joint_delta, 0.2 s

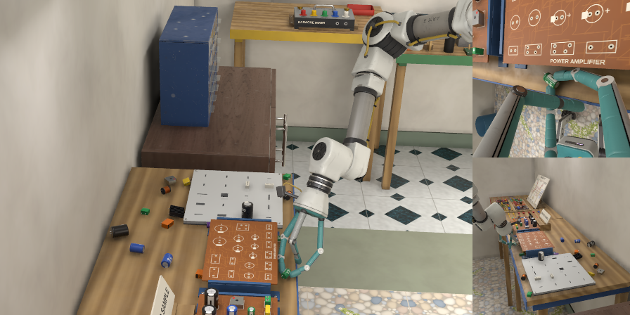R joints 56 59 -113 101 5 -13 -121, 513 -179 3, 42 45 -79, -54 -58 -61, 34, tips 0 46 164, 12 4 199, -11 5 199. Torso joints 523. Base. Camera 886 1218 1033, -15 -88 -45, -99 16 2

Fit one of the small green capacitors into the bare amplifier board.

R500500500500500500500485t500500501i486499496m514498496 B500500500
